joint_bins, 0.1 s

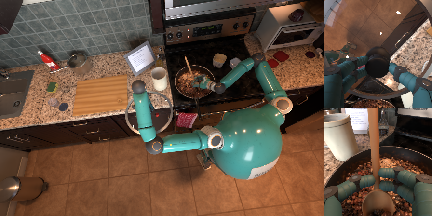R joints 116 39 -86 121 -150 78 9, 520 86 112, 82 34 -45, 39 -92 1, 5, tips 0 -13 129, 12 9 131, -12 9 130. L joints 155 108 -109 90 -72 116 35, 377 500 243, -1 -1 -100, 93 37 -1, 33, tips 0 26 145, 12 -24 146, -12 -24 146. Torso joints 437. Base. Camera -85 507 1124, 43 -9 -90, -37 -93 -8

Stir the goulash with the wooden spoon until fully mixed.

130 121 127 104 131 116 121 0 128 128 128 128 128 128 128 128 128 129 128 129 128 128 129 128 36 128 128 128 128 128 128 128 128 128 127 128 128 128
